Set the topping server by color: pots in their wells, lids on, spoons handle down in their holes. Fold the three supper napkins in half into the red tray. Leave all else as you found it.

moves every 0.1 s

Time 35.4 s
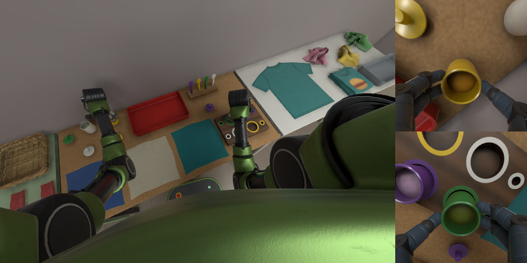C565 R550677356499600500448500414048t500465645i512530646m488531646e550654262 L372684357500600500410500544047t500534646i512469647m488470646e424643272

hold
R501500499
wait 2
R500500499
R500502499
R500504499
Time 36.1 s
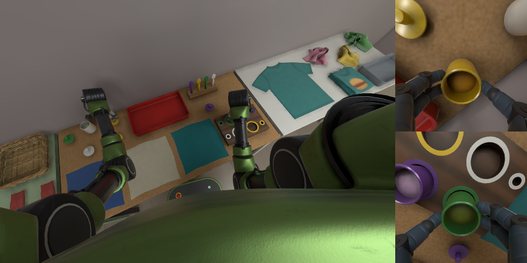C565 R550677356499600500448500415048t500465645i512530646m488531646e550654262 L372684357500600500410500544047t500534646i512469647m488470646e424643272

R500505499
R500505499
R501505499
R501504499
hold
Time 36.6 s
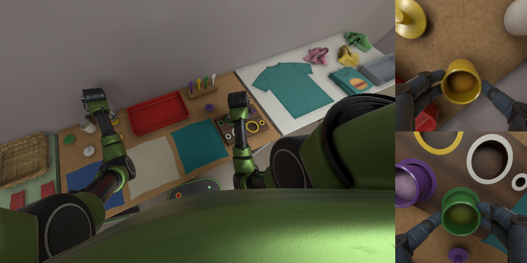C565 R550680356499600500448500414048t500465645i512530646m488531646e550654261 L372684357500600500410500544047t500534646i512469647m488470646e424643272

R500501499
R500501499
hold
R500501499
hold
R501500499
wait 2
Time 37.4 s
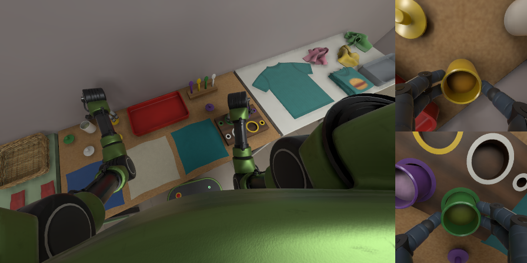C565 R550681356499600500448500414048t500465645i512530646m488531646e550654260 L372684358500600500410500544047t500534646i512469647m488470646e424643272

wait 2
Rt500507499i500493499m500493499
Rt500500499i500499500m500499500
Rt500499500i500502500m500502500
Rt500498500i500503500m500503500
Rt500497500i500504500m500504500
R500500499t500492500i500510500m500509500
Rt500491501i500511500m500510500
Rt500494501
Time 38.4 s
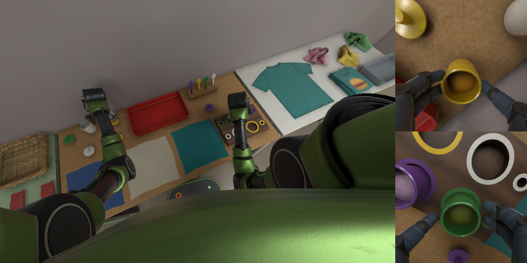C565 R550681356499600500448500414068t500456645i512541647m488541646e550654260 L372684357500600500410500544047t500534646i512469647m488470646e424643272

hold
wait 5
R501497499 L500497499
R501493499 L500493499
R500487499 L500487499
R500480499 L501481499
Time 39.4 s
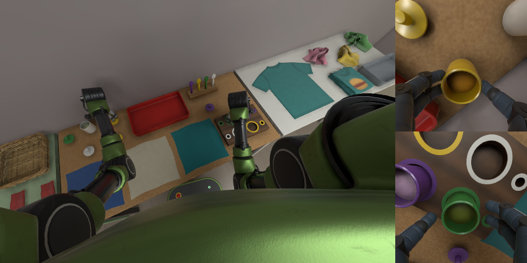C565 R550679356499600500448500415072t500455646i512543647m488543646e550654261 L372683357500600500410500544048t500534646i512469647m488470646e424643273

R501472499500500499500 L501475499
R504465499500501499500t500501500i500499500m500499500 L501468499
R514462498500504499500i500499500m500500501 L504462499
R526463496500507500500m500499500 L509457499500501500500
R539472494500511500500t500504500i500497500m500497500 L523459500500504500500
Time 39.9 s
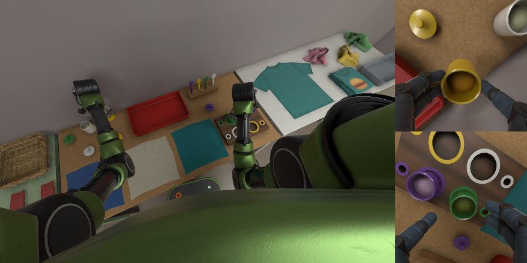C565 R554665356500600500445500417071t500455646i512543647m488543647e550654267 L373670357500600500411500545047t500534646i512469647m488470646e424641275

R549481493500514500500t500503500i500498500m500498500 L538465500500507500500
R554489492500516500500t500505500i500496500m500497500 L552477500500510500500
R556493492500516500500t500502500i500498500 L560488500500511500500
R556495492500516499500t500504500i500497500m500497500 L564495501500512500500
R556496492500517499500t500501500i500499500m500499500 L565498501500512499500
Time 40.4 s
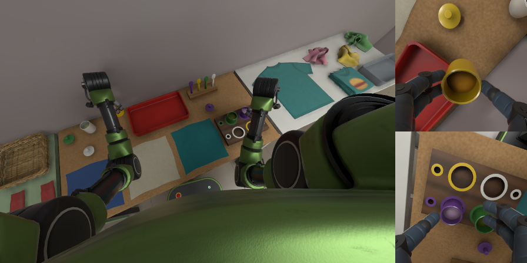C565 R576660353500600501428500430063t500460646i512540647m488540647e552653271 L394660358499600500417499556047t500534646i512469647m488470646e431643274

R556496491500517499500m500499500 L564498501500513499500
R555495490500517499500t500501500 L564499500499513499500
R555495487500516499500i500499500m500498500 L564498500499513500500
R554496484500517499500m500499500 L564498500500512500500
R552497479500517500500t500504500i500497500m500497500 L564498501500512499500
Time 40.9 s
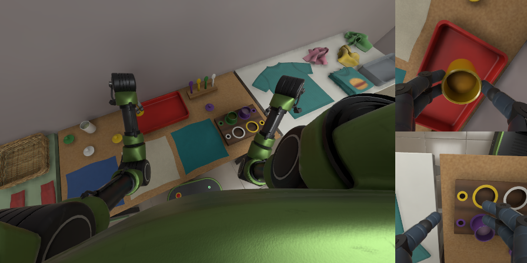C565 R599658349500600500413500450060t500461646i512539647m488538647e557653275 L421660359499600500429499571047t500534646i512469647m488470646e440646270

R550498475500517500500t500502500 L564499500500512499500
R549499472500517499500t500504500i500497500m500496500 L564499500500512499500
R548499470500517499500t500501500m500498500 L564499500500512499500
R547499469500517499500 L564498500500513499500
R547499469500517499500 L564498501500513500500
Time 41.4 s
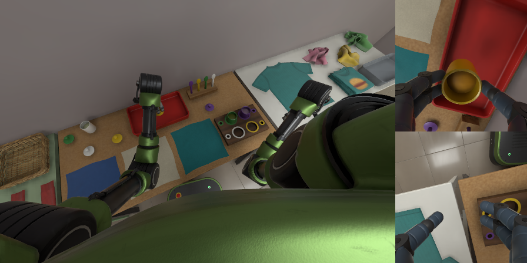C565 R621658339500600501404500474054t500465646i512536647m488535647e563651277 L449659361500600500443500582047t500534646i512469647m488470646e449645272

R547499469499518499500i500499500m500499500 L564498500500513500500
R546498469499517499500 L563498500500512500500
R542498471500516500500t500504500i500497500m500497500 L563498498500513499500
R536499475500514500500t500501500i500498500m500498500 L563499496500513499500
R529499479500511500500t500504500i500497500m500497500 L563499494500514499500
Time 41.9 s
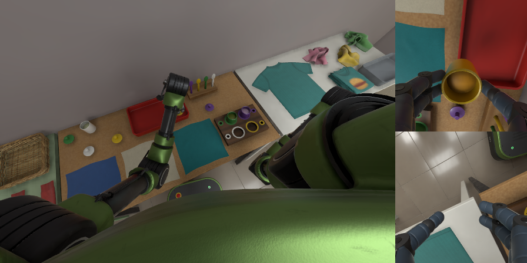C565 R639658328500600500400500496051t500466646i512534647m488534647e570650278 L474659361499600500458500591047t500534646i512469647m488470646e458644273

R523499483500509499500t500499500i500499500m500499500 L563499492500514499500
R516499488500506499500 L563499490500514499500
R511498492500504499500 L563500489500515499500
L563500489501515499500
R502499497 L563500489501515499500
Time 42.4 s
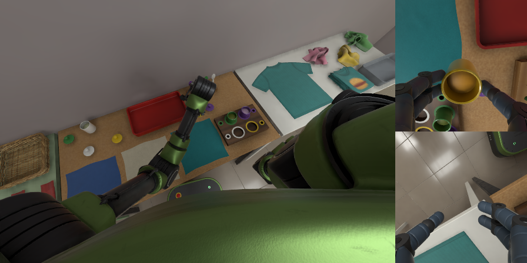C565 R647657323500600500400500507050t500466646i512533647m488533647e573649279 L504659358499600500480500598047t500534646i512469647m488470646e468641274

L563500489500514500500
L563499490500515500500
L563499489500515499500
L563499489500515499500
L563499489500514499500
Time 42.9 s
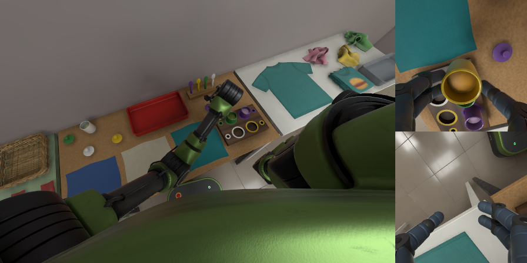C565 R647658322500600500400500507050t500466646i512533647m488533647e573649279 L531660354499600500502500600047t500534646i512469647m488470646e479636275

L562500489500514499500
L562500489501515499500
L562500489501515499500
L562500489500515499500
L560502489500514499500
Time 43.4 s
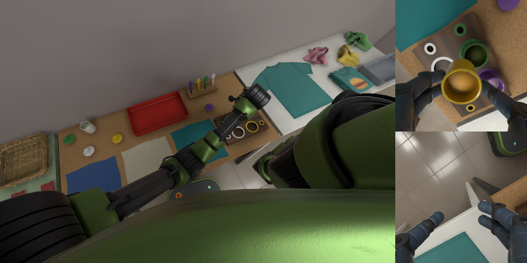C565 R647658322500600500400500507050t500466646i512533647m488533647e573649279 L558660350499600500524500597047t500534646i512469647m488470646e492627277

L554507490500512499500
L546514492501509499500
L534521494
L523525495500503499500
L515524497
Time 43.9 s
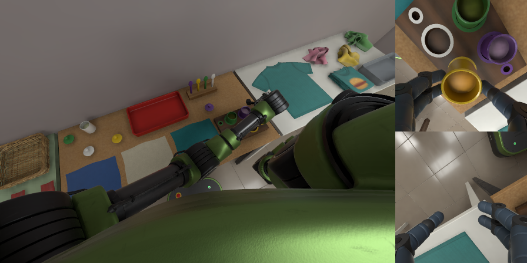C565 R647658322500600500400500507050t500466646i512533647m488533647e573649279 L576666347499600500535500594047t500534646i512469647m488470646e502618278

L509520498
L506514498
L503510498
L502505498501500500500
hold
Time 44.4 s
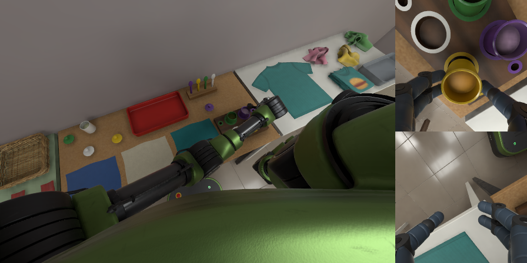C565 R647658322500600500400500507050t500466646i512533647m488533647e573649279 L580674346500600500536501593047t500534646i512469647m488470646e504615278

hold
L499498499
hold
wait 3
R498498499 L497498499
hold
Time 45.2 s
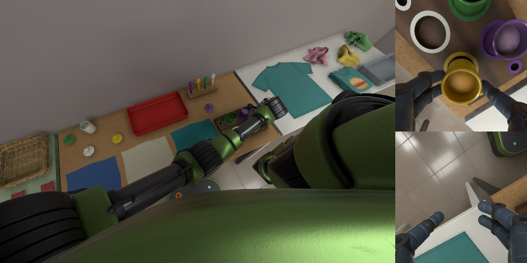C565 R647657323500600500400500507050t500466646i512533647m488533647e573649279 L580674346500600500536500593047t500534646i512469647m488470646e504615278

hold
R498499498
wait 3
L499499498
L500499498
L501500497
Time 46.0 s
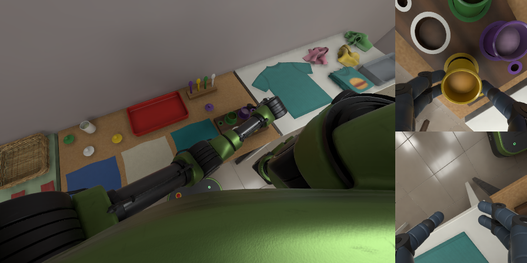C565 R647657322500600500400500507050t500466646i512533647m488533647e572649278 L580674346500600500536500593047t500534646i512469647m488470646e504616278

L501501498
L500503498
L499505499
L499506499
L499507499
